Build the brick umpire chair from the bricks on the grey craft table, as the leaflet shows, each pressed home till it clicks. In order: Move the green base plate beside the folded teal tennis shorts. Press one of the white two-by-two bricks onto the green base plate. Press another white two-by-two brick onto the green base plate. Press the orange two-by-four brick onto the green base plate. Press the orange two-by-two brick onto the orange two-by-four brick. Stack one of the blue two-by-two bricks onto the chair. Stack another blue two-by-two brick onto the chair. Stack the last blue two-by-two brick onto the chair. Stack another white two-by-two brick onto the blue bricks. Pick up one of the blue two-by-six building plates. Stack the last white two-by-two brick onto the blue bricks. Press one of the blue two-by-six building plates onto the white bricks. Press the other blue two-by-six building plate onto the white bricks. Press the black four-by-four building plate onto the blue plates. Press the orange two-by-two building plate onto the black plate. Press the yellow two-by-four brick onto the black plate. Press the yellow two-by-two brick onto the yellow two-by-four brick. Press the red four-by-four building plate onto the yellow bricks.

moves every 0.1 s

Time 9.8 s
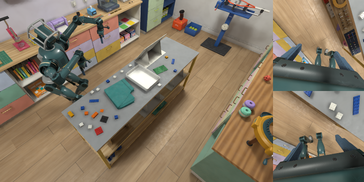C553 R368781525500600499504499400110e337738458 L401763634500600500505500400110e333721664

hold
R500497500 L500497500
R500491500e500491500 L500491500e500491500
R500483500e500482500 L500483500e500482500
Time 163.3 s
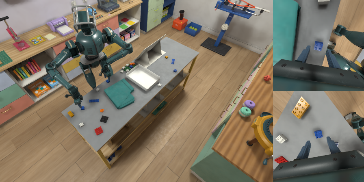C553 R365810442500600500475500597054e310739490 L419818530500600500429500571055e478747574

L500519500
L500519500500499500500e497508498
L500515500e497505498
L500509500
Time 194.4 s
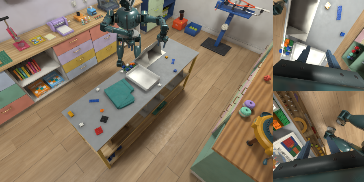C553 R478805649500600500442500582054e405733655 L563753591499600500584501446054e563719663

B450521449
B447522446
B444523443
B442524441
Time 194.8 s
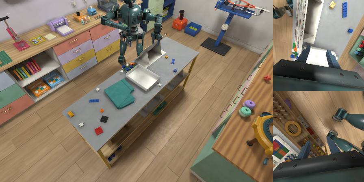C553 R474805671500600500457500590054e403733690 L548753601500600500574501433054e560719672

B440526439
B438527437
B437527435
B435528433
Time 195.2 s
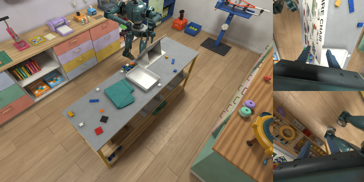C553 R474805695500600500473500596054e408733730 L535753613500600500562501422054e558719682

B434528432
B433529431
B432529431
B432529431
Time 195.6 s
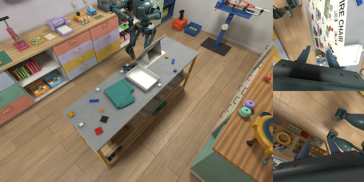C553 R480805727500600500496500600054e422733772 L520753633500600501542501409054e559719694

B433529431
B434529432
B435528433
B436528434
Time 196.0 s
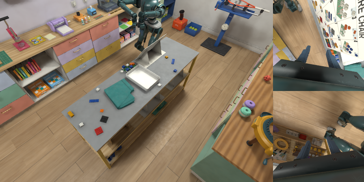C553 R492805754500600500517500598054e445733810 L511753653500600501521501402054e562719704

B438527436
B440526438
B441525440
B443523442
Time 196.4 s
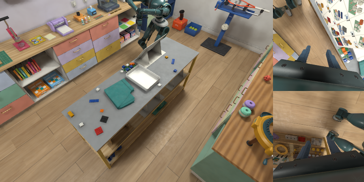C553 R508805776500600500536500593054e472733840 L507753673500600501502501400054e567719713

B446522446
B449521448
B452520451
B456518454
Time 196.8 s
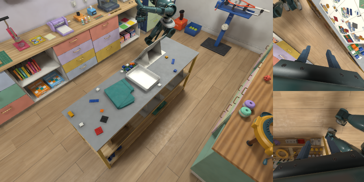C553 R524805791500600500551500586054e500733860 L507753690500600501486501401054e572719720

B460516459
B463514463
B467513467
B472511471
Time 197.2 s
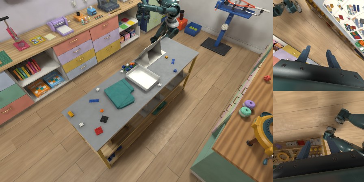C553 R537805801500600500561500580054e521733872 L508753703500600500474500403054e577719725

B476510475
B480508480
B484506485
B489504489
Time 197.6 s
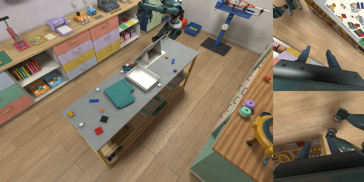C553 R544805805500600500565500576054e533733877 L509753709500600501469500405054e579719727

B494502494
hold
hold
hold
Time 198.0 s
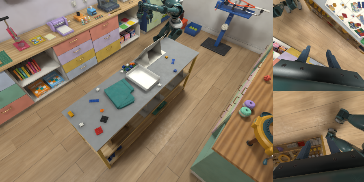C553 R546805806500600500566500575054e535733878 L509753710500600501467501406054e580719727

B498501499
B494503496
B490505493
B486508490
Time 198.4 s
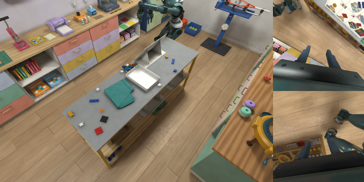C553 R547805806500600500567500574054e538733879 L510753711500600501466501406054e581719727

B481510488
B477512485
B473515482
B470517479
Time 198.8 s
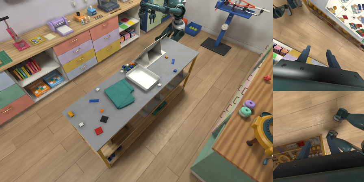C553 R556805807500600500570500571054e551733880 L515753713500600501463501407054e587719726

B466519477
B463521475
B459523472
B456525470
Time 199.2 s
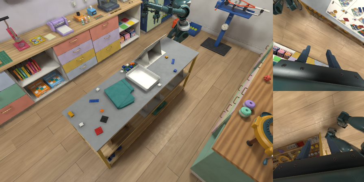C553 R571805807500600500575500566054e572733880 L523753716500600500456501410054e596719724

B452527468
B450528466
B449529464
B446531462
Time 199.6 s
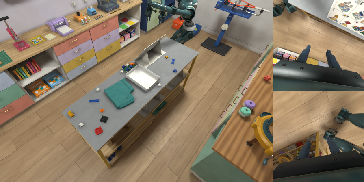C553 R594805805500600500582500557054e601733878 L536753721500600500446501416054e608719720

B444533462
B442534461
B440534459
B439535458
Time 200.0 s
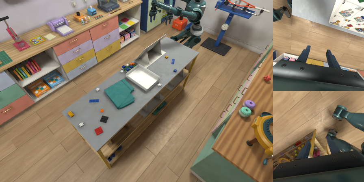C553 R619805800500600500589500546054e635733871 L551753723500600500436501423054e623719714

B439536458
B437537457
B437536457
B436537456
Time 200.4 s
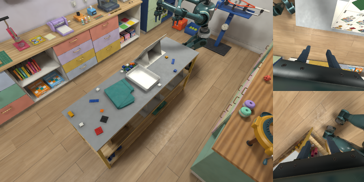C553 R644805791500600500594500534054e670733859 L567753724500600500426501433054e637719705

B437537456
B438536457
B438536457
B439535458
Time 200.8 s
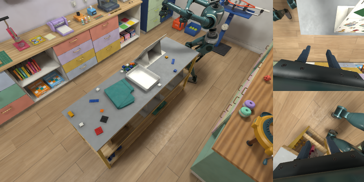C553 R669805779500600500598500521054e703733843 L583753723500600500418501443054e649719695

B440534460
B442533461
B444533461
B447531463
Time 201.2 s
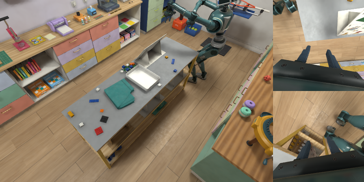C553 R690805764500600500600500509054e732733824 L598753719500600500411500454054e660719684

B449529465
B451528466
B454526469
B457524471
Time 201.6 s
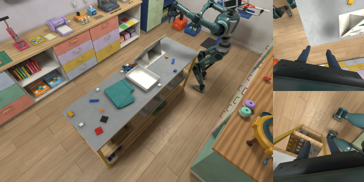C553 R706805750500600500600500498054e754733805 L610753715500600500407500463054e668719673

B460522473
B463520475
B467518478
B471517480
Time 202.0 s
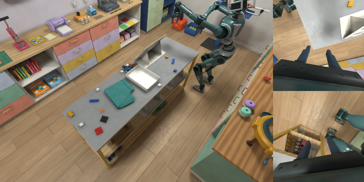C553 R717805739500600500600500491054e769733790 L618753711500600500404500471054e673719665

B474514482
B478512485
B483509488
B488507492
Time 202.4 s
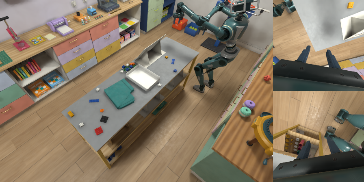C553 R723805731500600500599500486054e777733780 L623753709500600500403500475054e676719660

B492505495
B495502497
hold
hold
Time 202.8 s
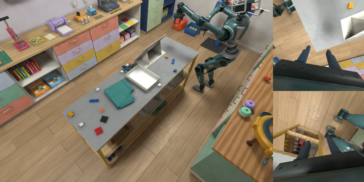C553 R724805730500600500599500485054e779733778 L624753708500600500403501476054e676719658

hold
hold
hold
hold
hold
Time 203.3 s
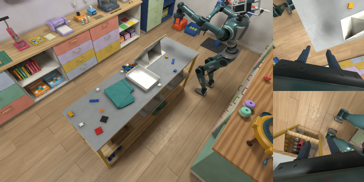C553 R724805730500600500599500485054e779733778 L624753708500600500403501476054e676719659

B500501504
B499504514
B497509528
B496513541
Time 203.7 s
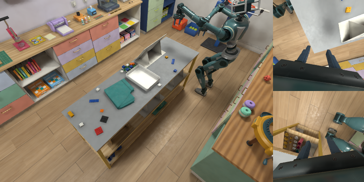C553 R721805725500600500599500489054e774733775 L622753699500600500404500472054e676719652

B495516552
B494519561
B494521568
B493521571
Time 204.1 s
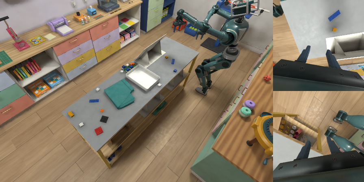C553 R708805702501600500600499508054e751733762 L616753659500600500411500455054e678719622

B493521571
B493521570
B493520566
B494518558
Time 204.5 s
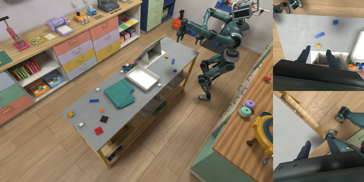C553 R700805674501600500596499529054e729733741 L618753611500600501422501437054e687719589

B496515549
B497511537
B498507523
B499503509
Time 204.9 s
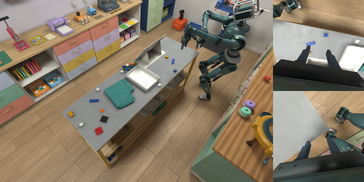C553 R697805657501600500592499540054e718733727 L624753585500600501431501428054e695719571

hold
hold
hold
hold
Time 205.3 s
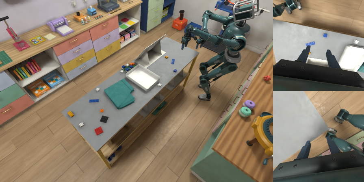C553 R697805657500600500592500540054e718733727 L624753586500600501431501428054e695719572

hold
hold
hold
B500504505
B501511516
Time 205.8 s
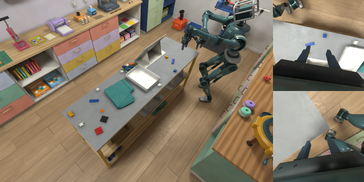C553 R697805656500600500591500541054e718733726 L625753583500600500431500427054e695719570

B502520527
B503526535
B503529538
B502529538
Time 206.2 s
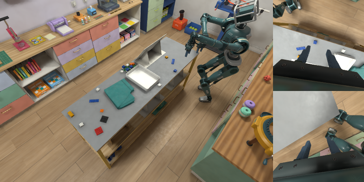C553 R693805634501600500586499551054e707733709 L629753554500600500440501420054e700719551

B502525534
B502519526
B501511515
hold
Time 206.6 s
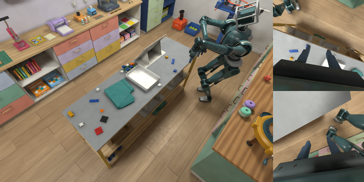C553 R692805620501600500583499556054e699733693 L633753536500600501445501416054e706719536

hold
hold
hold
hold
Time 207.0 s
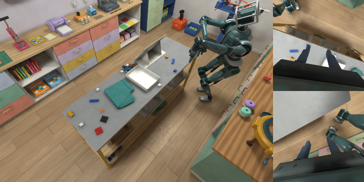C553 R692805621500600500583500556054e699733694 L633753537500600501445501416054e706719536

hold
hold
hold
B502503498
B504507496
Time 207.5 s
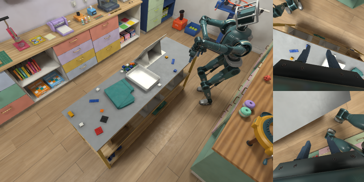C553 R691805621500600500583500556054e699733693 L633753537500600500445500417054e705719536

B507512494
B510516492
B512520491
B514523489
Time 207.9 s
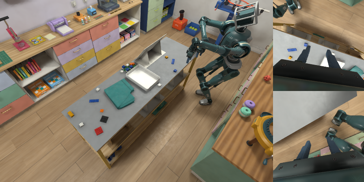C553 R686805616500600500584500554054e696733689 L625753533500600500443500418054e699719531

B516527487
B517529485
B519531484
B520533483
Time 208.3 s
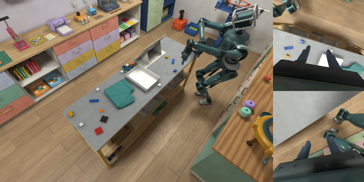C553 R678805608500600500586500550054e691733680 L614753529500600501439501420054e686719523

B521535483
B522536482
B522536482
B522536482
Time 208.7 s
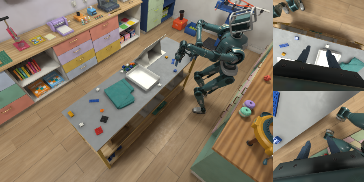C553 R665805598500600500589500545054e683733670 L596753522500600500435501424054e670719513

B522536482
B522535482
B521534483
B519532484
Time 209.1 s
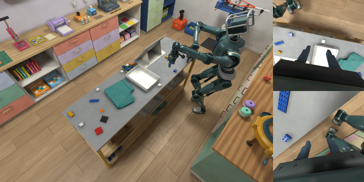C553 R653805590501600500592500540054e675733661 L580753518500600500431501428054e653719505

B518530485
B516527486
B514523488
B512520490
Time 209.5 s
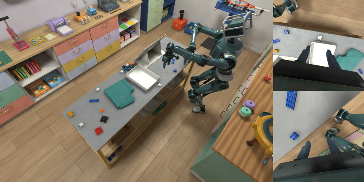C553 R644805584501600500593500536054e668733654 L568753515500600501428501431054e640719499

B510517492
B508513494
B505508496
B502504498
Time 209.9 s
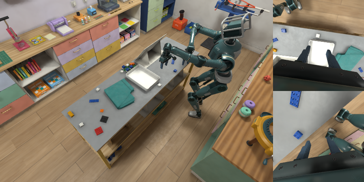C553 R640805581501600500594499535054e665733650 L563753514500600501427501432054e633719496

hold
hold
hold
hold
R490498497500494500500
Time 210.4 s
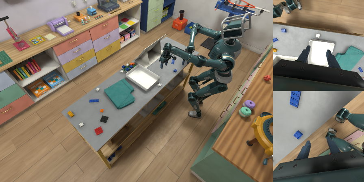C553 R640805581500600500594500535054e665733650 L563753514500600500426501432054e633719496

R479497493500487500500
R470506489500482500500
R464517488500479501500
R463523488500478501500
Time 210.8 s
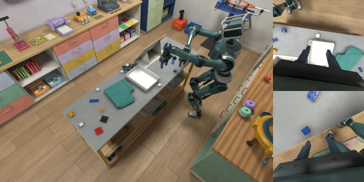C553 R628808577501600500582499558054e662738642 L563753514500600500427500432054e633719496

R466523489500480501500
R474522491500483501500
R483518494500487501500
R491510498
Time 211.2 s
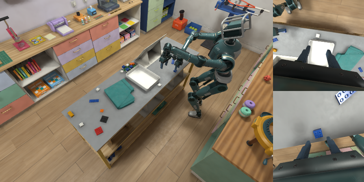C553 R617817573501600500564499577054e660746632 L563753514500600500427501432054e633719496

R497503500500498501500
R500500500
hold
hold
